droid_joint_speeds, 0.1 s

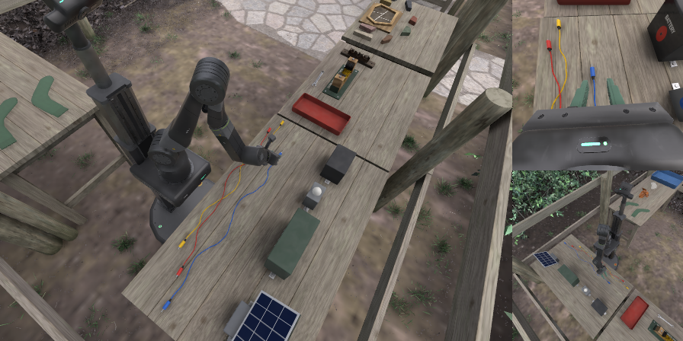R joints -28 38 121 -76 -35 21, 418 312 102, 11 69 -71, 99 -5 11, 34. Torso joints 482. Base. Camera 667 -315 1087, -24 44 -86, 83 56 5

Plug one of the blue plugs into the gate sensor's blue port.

[-0.08, 0.38, -0.21, 0.05, -0.22, 0.09, 0.69, 0.000, 0.000, 0.000, 0.00]
